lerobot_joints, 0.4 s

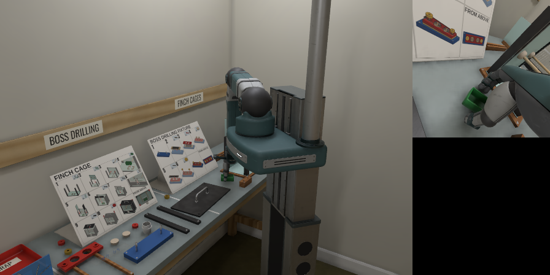R joints 98 77 98 -33 12, 5 -520 26, 13 -4 -99, -32 -95 0, 61, tips 15 9 124, 21 85 125, 4 85 125. Torso joints 859. Base. Camera 514 1081 798, -23 -92 -31, -97 25 -2
{"j1.pos": 98.5, "j2.pos": 77.2, "j3.pos": 98.3, "j4.pos": -32.9, "j5.pos": 12.5, "grip.pos": 63, "thumb_x.pos": 15.5, "thumb_y.pos": 9.2, "thumb_z.pos": 124.1, "index_x.pos": 21.2, "index_y.pos": 84.8, "index_z.pos": 125.2, "middle_x.pos": 4.1, "middle_y.pos": 84.6, "middle_z.pos": 125.2, "t1.pos": 858.8, "forward.pos": 0.0, "left.pos": 0.0, "turn_left.pos": 0.0}

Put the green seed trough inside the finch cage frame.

{"j1.pos": 98.5, "j2.pos": 77.7, "j3.pos": 97.8, "j4.pos": -33.0, "j5.pos": 12.5, "grip.pos": 49, "thumb_x.pos": 15.5, "thumb_y.pos": 18.2, "thumb_z.pos": 124.1, "index_x.pos": 21.2, "index_y.pos": 75.8, "index_z.pos": 125.2, "middle_x.pos": 4.1, "middle_y.pos": 75.6, "middle_z.pos": 125.2, "t1.pos": 858.8, "forward.pos": 0.0, "left.pos": 0.0, "turn_left.pos": 0.0}
